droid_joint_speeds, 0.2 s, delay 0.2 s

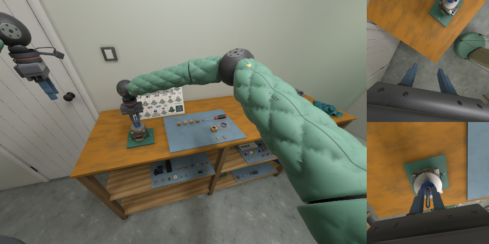R joints 103 -7 -108 79 -73 73 -116, 702 339 997, 0 0 -100, 31 -95 0, 20. L joints 133 86 -111 115 102 -108 -20, 571 581 1233, 0 0 -100, -77 -64 0, 50. Torso joints 690. Camera 148 15 1461, 78 5 -63, 7 -100 1

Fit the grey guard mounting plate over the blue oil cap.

[0.26, 0.13, 0.15, 0.05, 0.21, 0.19, -0.09, 0.82, 0.00, 0.00, 0.00, 0.00, 0.00, 0.00, 0.00, 0.55, -0.002]
